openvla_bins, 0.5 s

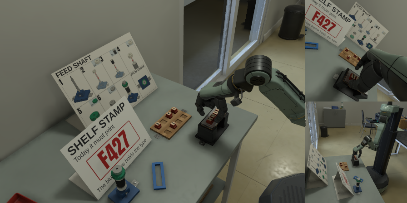R 209 51 912, 6 76 64, -77 -37 52, 25, tips 19 26 148, 19 87 149, 8 54 81, -14 50 73. Camera 749, -7 -77 -64

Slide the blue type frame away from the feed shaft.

72 157 89 124 161 174 115 128 115 128 128 140 128 128 127 132 128 127 131
